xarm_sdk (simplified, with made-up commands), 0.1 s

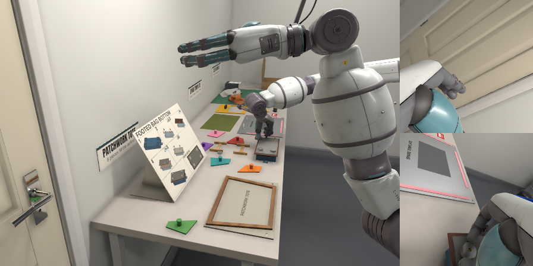R 743 -438 46, 0 0 -100, -55 -84 0, 16, tips 24 32 133, 26 82 134, 9 54 83. L 839 366 588, 89 -45 -9, -43 -88 19, 119, tips 21 14 152, 30 -130 154, 6 -130 154. Base. Camera 672 1017 636, 26 -89 -36, -96 -28 -1
right.set_servo_cartesian([742.9, -438.3, 45.6, 179.8, 0.0, -33.2])
right.set_gripper_position(111)
right.move_thumb(24.0, 32.3, 133.4)
right.move_index(25.8, 82.2, 134.4)
right.move_middle(8.7, 54.5, 83.3)
left.set_servo_cartesian([839.0, 365.9, 587.6, 114.6, -77.7, 38.9])
left.set_gripper_position(850)
left.move_thumb(21.4, 13.5, 151.9)
left.move_index(29.9, -129.6, 153.6)
left.move_middle(5.8, -130.1, 154.5)
base.move(0.0, 0.0, 0.0)

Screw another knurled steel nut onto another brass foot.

right.set_servo_cartesian([743.6, -439.1, 45.7, 179.8, 0.0, -28.7])
right.set_gripper_position(103)
right.move_thumb(24.1, 32.9, 133.3)
right.move_index(25.2, 82.7, 134.5)
right.move_middle(8.7, 54.5, 90.3)
left.set_servo_cartesian([839.0, 365.9, 587.7, 114.6, -77.7, 38.9])
left.move_thumb(21.3, 13.5, 151.9)
left.move_index(29.9, -129.5, 153.6)
left.move_middle(5.8, -130.0, 154.5)
